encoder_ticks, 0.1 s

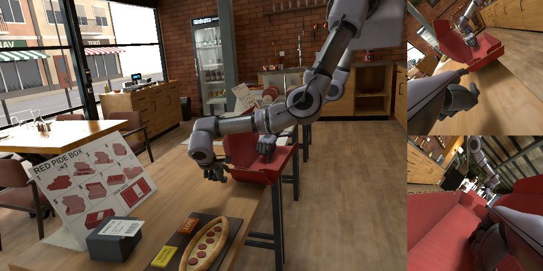R joints 13 -6 60 60 -78 -103, 412 -10 812, 2 45 -89, 3 89 45, 0, tips 21 44 80, 21 50 125, 5 43 74, -11 40 66, -27 37 59. L joints 16 31 65 68 -84 -93, 440 423 873, 1 -1 -100, -24 97 -1, 0, tips 33 -78 94, 30 -143 97, 5 -40 64, -11 -38 59, -27 -36 54. Torso joints 616. Base. Camera -37 1245 1339, 51 -82 -27, -86 -50 -11
2197,1976,2728,2728,1164,873,0,21,44,80,21,50,125,5,43,74,-11,40,66,-27,37,59,2225,2404,2786,2823,1088,993,0,33,-78,94,30,-143,97,5,-40,64,-11,-38,59,-27,-36,54,616,0,0,2048

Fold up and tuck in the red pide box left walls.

2192,1974,2713,2719,1174,861,0,21,44,80,21,51,125,5,44,74,-11,40,66,-27,37,59,2128,2480,2900,2935,1096,1025,0,33,-78,94,31,-143,97,5,-40,64,-11,-38,59,-27,-36,55,615,0,0,2048
